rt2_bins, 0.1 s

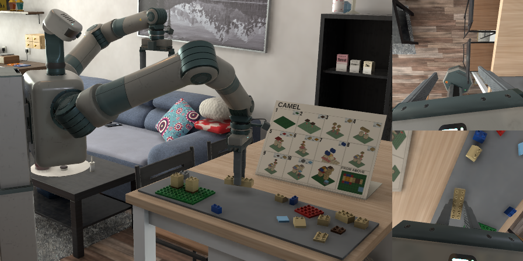R 590 -342 941, 1 0 -100, -72 -69 0, 30. L 518 268 1203, 0 0 -100, 58 -82 0, 128. Base. Camera -225 -1763 1546, 40 88 -26, 91 -41 1

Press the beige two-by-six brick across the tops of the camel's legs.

0 111 135 134 128 129 123 255 128 128 128 128 128 128 0 128 128 128
